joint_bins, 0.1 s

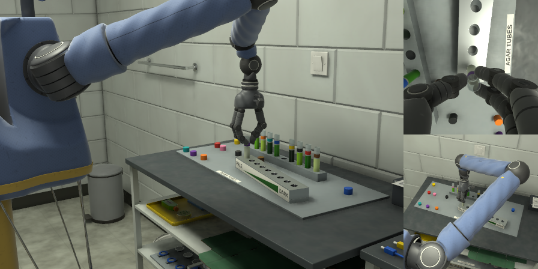R joints 118 34 -122 108 -68 19 -7, 734 -191 122, -4 1 -100, -97 22 4, 9, tips 0 -16 176, 15 15 178, -15 15 178. Torso joints 629. Camera -297 -1522 523, 52 83 -22, 84 -54 -3

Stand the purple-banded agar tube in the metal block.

129 128 127 128 129 129 128 21 128 127 128 128 129 128 128 129 128 128
